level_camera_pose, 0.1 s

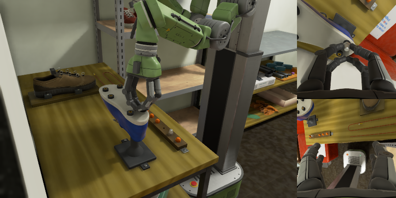R -29 270 1167, -18 87 -45, -44 34 83, 126, tips 18 -74 147, 18 74 147, -18 74 147, -18 -74 147. L -18 344 608, -9 98 -16, 87 0 -49, 11, tips 18 13 146, 18 -13 146, -18 -5 142, -18 5 142. Base. Camera 538, 1 47 88, 100 -2 0
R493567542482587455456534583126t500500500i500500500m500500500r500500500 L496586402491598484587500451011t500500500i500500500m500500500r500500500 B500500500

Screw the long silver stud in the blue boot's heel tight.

L494586403485598490556500417000t500478488i500531482m500521488r500479488
